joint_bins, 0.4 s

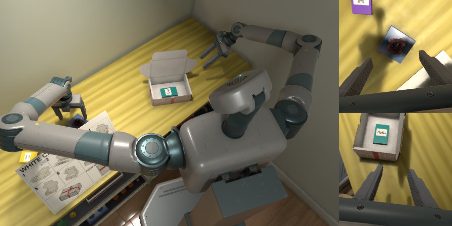R joints 83 48 -105 82 122 -51 -66, 666 -236 163, 4 57 -82, 99 -11 -3, 56. L joints 91 67 -121 98 86 -61 19, 531 497 106, 0 0 -100, -23 -97 0, 104. Torso joints 850. Base. Camera -229 350 1367, 45 -22 -86, -30 -95 8

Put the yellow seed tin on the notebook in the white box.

128 128 128 128 128 128 128 112 120 155 132 110 135 132 77 208 128 128 128 128
